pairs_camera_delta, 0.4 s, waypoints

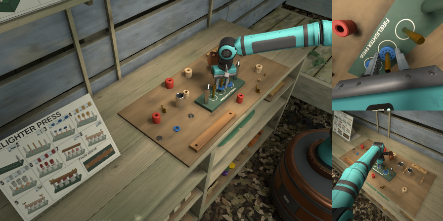R 284 -127 1398, 0 71 71, -99 12 -11, 38. Camera 960, 0 -71 -70

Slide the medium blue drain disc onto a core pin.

position x=+0 y=+17 z=+17 rotation rx=+0.0 ry=+0.0 rz=+0.1 grip=-9
